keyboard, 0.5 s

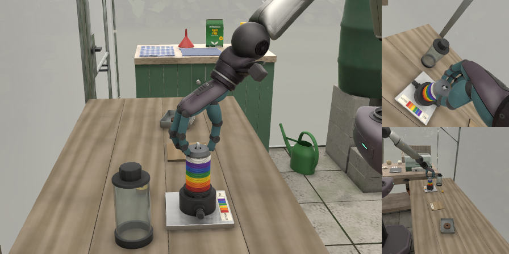R 15 343 816, 0 100 0, -96 0 -28, 38, tips 15 20 124, 22 72 125, 4 74 126, -12 66 122, -28 90 109. Base. Camera 499, 0 35 94, 100 0 0

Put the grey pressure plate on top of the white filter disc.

> f1 z10 thumb -1 -20 3 index 0 15 2 middle 0 12 2 ring 0 6 0 little 0 5 -2
